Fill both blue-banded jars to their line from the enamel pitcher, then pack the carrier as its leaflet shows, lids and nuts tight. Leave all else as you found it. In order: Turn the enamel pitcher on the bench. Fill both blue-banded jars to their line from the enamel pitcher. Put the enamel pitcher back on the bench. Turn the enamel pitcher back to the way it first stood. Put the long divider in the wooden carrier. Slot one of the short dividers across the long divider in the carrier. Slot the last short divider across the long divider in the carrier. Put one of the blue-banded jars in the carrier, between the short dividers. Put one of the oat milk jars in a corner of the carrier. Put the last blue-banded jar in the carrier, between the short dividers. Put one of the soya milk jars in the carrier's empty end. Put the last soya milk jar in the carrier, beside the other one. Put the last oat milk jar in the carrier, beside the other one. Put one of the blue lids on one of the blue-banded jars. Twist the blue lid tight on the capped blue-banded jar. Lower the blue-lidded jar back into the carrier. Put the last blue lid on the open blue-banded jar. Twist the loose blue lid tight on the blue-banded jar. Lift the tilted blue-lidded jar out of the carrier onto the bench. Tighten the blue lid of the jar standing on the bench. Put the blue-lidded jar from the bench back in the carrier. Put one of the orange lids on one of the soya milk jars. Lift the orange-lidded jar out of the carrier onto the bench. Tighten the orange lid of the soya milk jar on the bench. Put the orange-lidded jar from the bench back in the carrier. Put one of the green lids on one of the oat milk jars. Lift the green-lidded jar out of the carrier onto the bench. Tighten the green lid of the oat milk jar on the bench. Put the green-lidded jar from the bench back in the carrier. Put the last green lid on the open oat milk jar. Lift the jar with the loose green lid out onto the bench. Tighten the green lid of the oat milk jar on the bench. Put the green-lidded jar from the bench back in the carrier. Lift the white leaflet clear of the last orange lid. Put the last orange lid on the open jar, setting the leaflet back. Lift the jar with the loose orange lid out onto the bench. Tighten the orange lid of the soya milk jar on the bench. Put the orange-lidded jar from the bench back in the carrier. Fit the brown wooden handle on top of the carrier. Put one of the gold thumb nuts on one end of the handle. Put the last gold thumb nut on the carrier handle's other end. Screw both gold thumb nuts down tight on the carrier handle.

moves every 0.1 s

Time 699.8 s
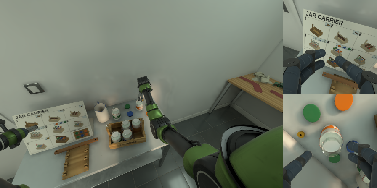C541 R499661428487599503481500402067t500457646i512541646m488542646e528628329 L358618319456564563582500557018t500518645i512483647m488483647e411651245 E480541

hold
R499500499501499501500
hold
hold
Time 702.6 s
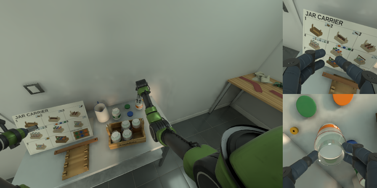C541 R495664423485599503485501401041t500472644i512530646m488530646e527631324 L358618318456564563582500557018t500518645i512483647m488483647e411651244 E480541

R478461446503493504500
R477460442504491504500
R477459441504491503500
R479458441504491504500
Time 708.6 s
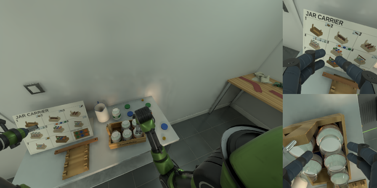C541 R495663352487599497509498400064t500459645i512540646m488540646e539659277 L358618319456564563582500557018t500518645i512483647m488483647e411651245 E480541

hold
R494494505499500499500t500498500i500502500m500502500
R485490512498500498500
R471488526498500496500
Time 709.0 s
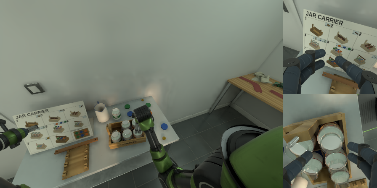C541 R493661353488599496509497400066t500458645i512541646m488541646e537658280 L358618319456564563582500557018t500518645i512483647m488483647e411651245 E480541

R460491536497500495500
R452495545498500495500
R449499549500500496500
R448502550502500497500
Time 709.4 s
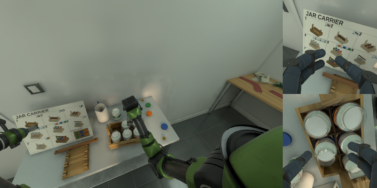C541 R478659367494600493508494401067t500457645i512542646m488542646e525651295 L358618319456564563582500557018t500518645i512483647m488483647e411651245 E480541

R448503550503500497500
R447503550503500498500
R448504551503500498500
R449504549504499499500
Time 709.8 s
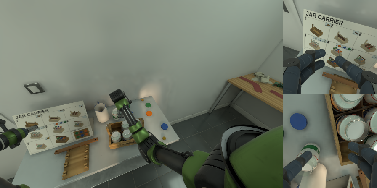C541 R459661385498600495508495400067t500457645i512542646m488542646e512639308 L358618319456564563582500557018t500518645i512483647m488483647e411651245 E480541

R453504546504499499500
R462503537504499500500
R473502527
R486501514503500500500
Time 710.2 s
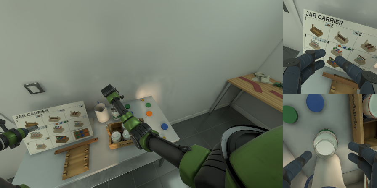C541 R445662398500600498509498400067t500457645i512542646m488542646e502624317 L358618319456564563582500557018t500518645i512483647m488483647e411651245 E480541

R494500506
hold
hold
hold
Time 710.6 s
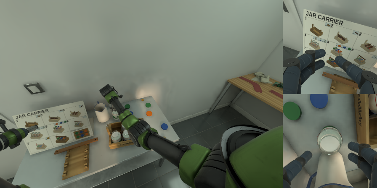C541 R443662400500600500509500400067t500457645i512542646m488542646e500622318 L358618319456564563582500557018t500518645i512483647m488483647e411651245 E480541

R503509500t500501500i500499500m500499500
R504518500501500501500t500505500i500496500m500496500
R504525500t500501500i500499500m500499500
R503524500i500499500m500499500
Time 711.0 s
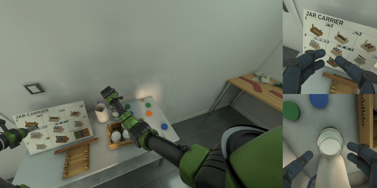C541 R444667400500600500509500400063t500460645i512540646m488540646e501624317 L358618319456564563582500557018t500518645i512483647m488483647e411651245 E480541

R502516499t500499500
hold
R501501499
Rt500504500i500496500m500496500
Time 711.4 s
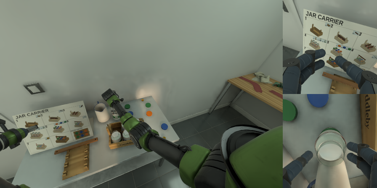C541 R444671400499600501509501400064t500459645i512540646m488540646e502625317 L358618319456564563582500557018t500518645i512483647m488483647e411651245 E480541

Rt500512500i500488500m500488500
Rt500512500m500488500
Rt500512500i500488500m500488500
Rt500503500i500498500m500498500
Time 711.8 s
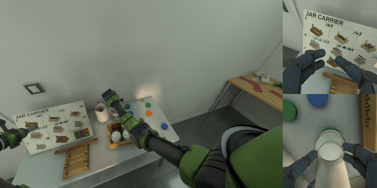C541 R444671401499600501509501400045t500469646i512531647m488531647e502625317 L358618319456564563582500557018t500518645i512483647m488483647e411651245 E480541

Rt500515495i500489497m500489497
Rt500528489i500479493m500479493
Rt500533485i500474491m500473491
Rt500531486
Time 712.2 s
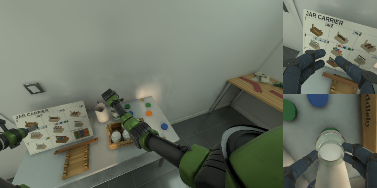C541 R444672400499600500509500400041t500471645i512530646m488530646e502625317 L358618319456564563582500557018t500518645i512483647m488483647e411651245 E480541

Rt500533486i500472491m500471491
hold
hold
hold
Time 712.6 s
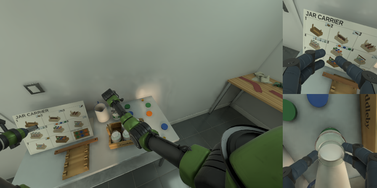C541 R444672400499600500509500400041t500472644i512530646m488530646e502625317 L358618319456564563582500557018t500518645i512483647m488483647e411651245 E480541

hold
hold
hold
R502488499
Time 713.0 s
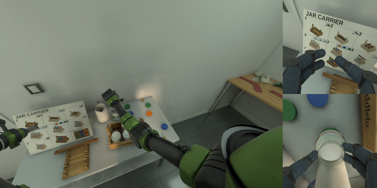C541 R444672400499600500509500400041t500472644i512530646m488530646e502625317 L358618319456564563582500557018t500518645i512483647m488483647e411651245 E480541

R502478497
R503467488501499500500
R503459475501498500500
R505453462503498500500
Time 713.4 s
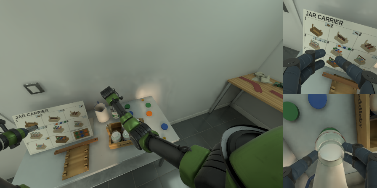C541 R444663397499600501510501400041t500472644i512530646m488530647e502627314 L358618318456564563582500557018t500518645i512483647m488483647e411651244 E480541

R507450453505499500500
R509458444504501500500
R511469438501502500500
R514483435497502500500
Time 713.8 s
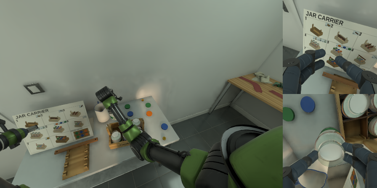C541 R447649380499600506510506401041t500472644i512530646m488530647e504635306 L358618319456564563582500557018t500518645i512483647m488483647e411651245 E480541

R516493439495501500500
R514505455495500500500
R510512474
R505511489
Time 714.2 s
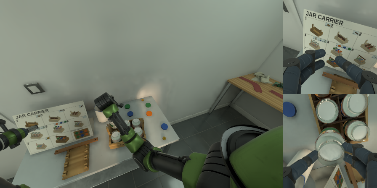C541 R451649364498600502509502400041t500472644i512530646m488530647e507642298 L358618319456564563582500557018t500518645i512483647m488483647e411651245 E480541

hold
hold
hold
hold
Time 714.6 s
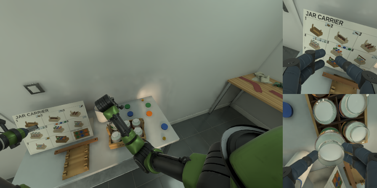C541 R451651363499600501509501400041t500472644i512530646m488530647e508643297 L358618319456564563582500557018t500518645i512483647m488483647e411651245 E480541

hold
hold
R502499499
hold
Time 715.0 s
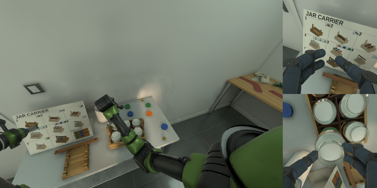C541 R451651363499600501509501400041t500472644i512530646m488530647e508643297 L358618319456564563582500557018t500518645i512483647m488483647e411651245 E480541

hold
hold
R500503500499500500500
R499509501498500499500
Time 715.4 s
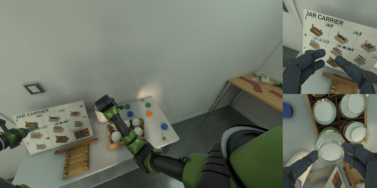C541 R451652363499600501509501400041t500472644i512530646m488530647e508643297 L358618319456564563582500557018t500518645i512483647m488483647e411651245 E480541

R499513501
R500513500499500500500t500532487i500471490m500470489
R501508499
R502503499
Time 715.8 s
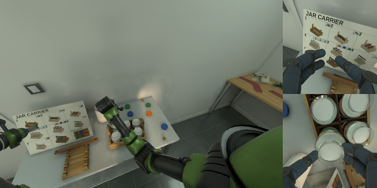C541 R451657363499600499509499400041t500472644i512530646m488530646e509644296 L358618319456564563582500557018t500518645i512483647m488483647e411651245 E480541

hold
hold
hold
R501508499
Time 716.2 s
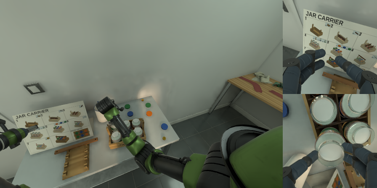C541 R451657363499600499509499400041t500472644i512530646m488530646e509644296 L358618319456564563582500557018t500518645i512483647m488483647e411651245 E480541

R501519499
R501527499
R502528499
R501522499
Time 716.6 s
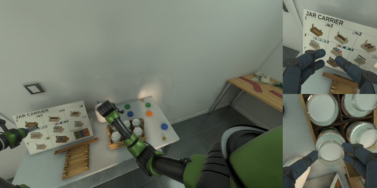C541 R451665363499600499509499400041t500472644i512530646m488530646e511646294 L358618319456564563582500557018t500518645i512483647m488483647e411651245 E480541

R502518499t500524491i500478493m500477493
R501510499t500509498i500492498m500492498
Rt500499500i500501500m500501500
Rt500498500i500502500m500502500
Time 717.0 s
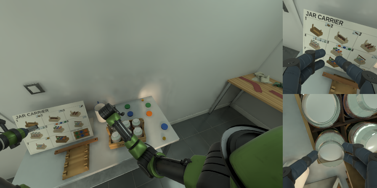C541 R451670363499600499509499400044t500470645i512531646m488531647e513647293 L358618319456564563582500557018t500518645i512483647m488483647e411651245 E480541

Rt500497500i500503500m500503500
Rt500497500i500504500m500504500
Rt500490500i500508500m500508500
Rt500491501
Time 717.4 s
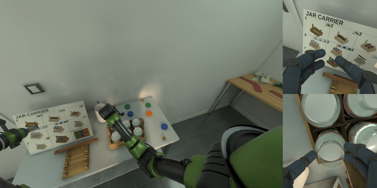C541 R451670363499600499509499400053t500465645i512536646m488536647e513647293 L358618319456564563582500557018t500518645i512483647m488483647e411651245 E480541

Rt500494501m500504500
Ri500502500
R502498500
R502491500
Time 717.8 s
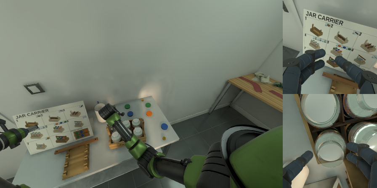C541 R451670363499600499509499400063t500459645i512540646m488540647e513647293 L358618319456564563582500557018t500518645i512483647m488483647e411651245 E480541

R501484500
R501479499
R501479499
R501485499
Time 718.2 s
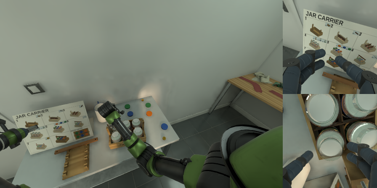C541 R451664363499600499509499400063t500459646i512540646m488540647e511646294 L358618319456564563582500557018t500518645i512483647m488483647e411651245 E480541

hold
hold
hold
hold
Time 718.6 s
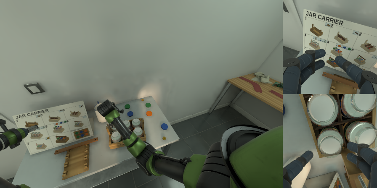C541 R451663363499600499509499400063t500459646i512540646m488540647e511645295 L358618319456564563582500557018t500518645i512483647m488483647e411651245 E480541

R512497504500503501500t500495500i500505500m500505500
R524495510500505502500
R542492518500509503500
R555492525500512504500t500498500
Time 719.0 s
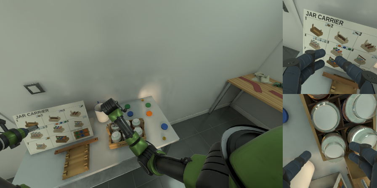C541 R457661366497600499504499400072t500455646i512544646m488544647e514646296 L358618319456564563582500557018t500518645i512483647m488483647e411651245 E480541

R565491530501516504500
R569492534502518505500m500501500
R570495536503520505500
R570498537504522505500
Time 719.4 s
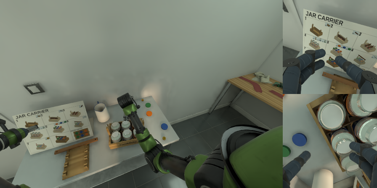C541 R479659377491600502484500401073t500454646i512545646m488545647e523648298 L358618319456564563582500557018t500518645i512483647m488483647e411651245 E480541

R571503534505522505500
R572508529505522505500
R573516519504520504500
R573522509503519503500
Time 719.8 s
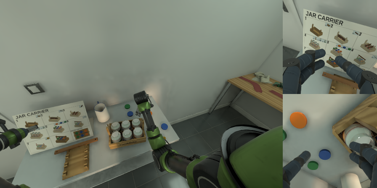C541 R503661388486599509459503409073t500454646i512545646m488545647e533651299 L358618319456564563582500557018t500518645i512483647m488483647e411651245 E480541

R572528496501516501500
R569532487499513500500
R567535479498511498500
R564536475496509497500
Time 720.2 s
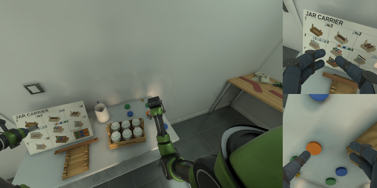C541 R527672386487599511444502417073t500454646i512545646m488545647e542656290 L358618319456564563582500557018t500518645i512483647m488483647e411651245 E480541

R561535472495508496500
R557533473495507496500
R546527477496505497500
R534520483497504498500
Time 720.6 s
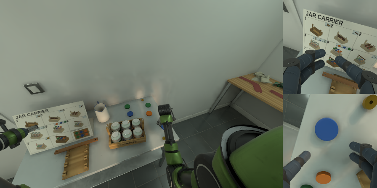C541 R546683377492599507437500422073t500454646i512545646m488545647e547659279 L358618319456564563582500557018t500518645i512483647m488483647e411651245 E480541

R519511490
R509505495
hold
hold
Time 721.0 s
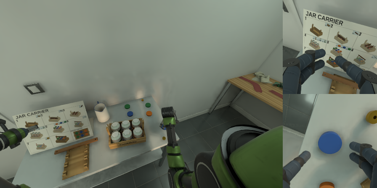C541 R551686375493600505436499423073t500454646i512545646m488545647e548659277 L358618319456564563582500557018t500518645i512483647m488483647e411651245 E480541

hold
hold
hold
R500499499
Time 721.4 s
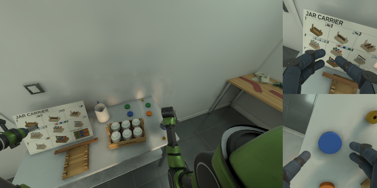C541 R551686375493600505436500423073t500454646i512545646m488545647e548659277 L358618319456564563582500557018t500518645i512483647m488483647e411651245 E480541

hold
hold
R500506499500500499500
R500513499t500501500i500499500m500499500
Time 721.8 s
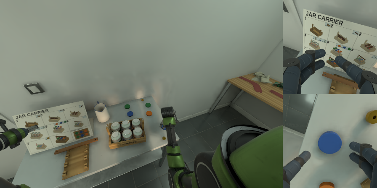C541 R551687375493600506436500423073t500454646i512545646m488545647e548659277 L358618319456564563582500557018t500518645i512483647m488483647e411651245 E480541

R500519499t500504500i500496500m500497500
R501521499t500501500i500499500m500499500
R501519499t500505500i500496500m500496500
R501517499t500499500i500501500m500499500
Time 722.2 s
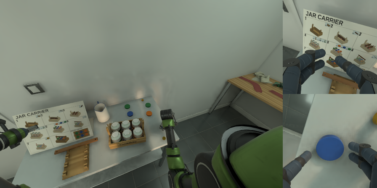C541 R551693375494600505436500423069t500457646i512542646m488543647e548660275 L358618319456564563582500557018t500518645i512483647m488483647e411651245 E480541

R500511499t500499500i500501500m500501500
Rm500501500
hold
Rt500504500i500496500m500496500
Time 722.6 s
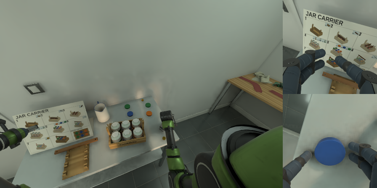C541 R551696375494600505436500423069t500456646i512542646m488543647e548660274 L358618319456564563582500557018t500518645i512483647m488483647e411651245 E480541

Rt500512500i500488500m500488500
R501500499t500512500m500488500
Rt500512500i500488501m500488500
Rt500501499i500501500m500499499
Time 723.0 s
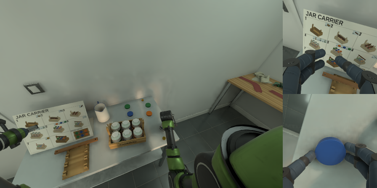C541 R551696375494600505436500423052t500465646i512535647m488534647e548660274 L358618319456564563582500557018t500518645i512483647m488483647e411651245 E480541

Rt500505499i500498500m500497499
Rt500510498i500495499m500493499
Rt500511498i500493499m500492499
Rt500512498i500491499m500490499
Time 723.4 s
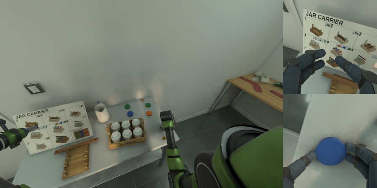C541 R551696375494600505436500423051t500466645i512535646m488534647e548660274 L358618319456564563582500557018t500518645i512483647m488483647e411651245 E480541

Rm500489498
hold
hold
R500490499 L512504501500505500500t500508500i500491500m500491500
